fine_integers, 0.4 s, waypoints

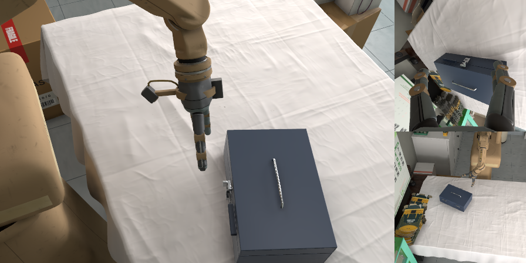R 426 -108 154, -6 -48 -88, 39 80 -46, 106, tips 0 -64 122, 10 63 123, -10 63 123. Camera 238 -458 725, 27 53 -80, 91 -41 4
42624,-10800,15381,6140,29399,-7687,10590,0,-6394,12198,967,6279,12298,-967,6254,12341

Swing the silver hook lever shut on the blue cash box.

done
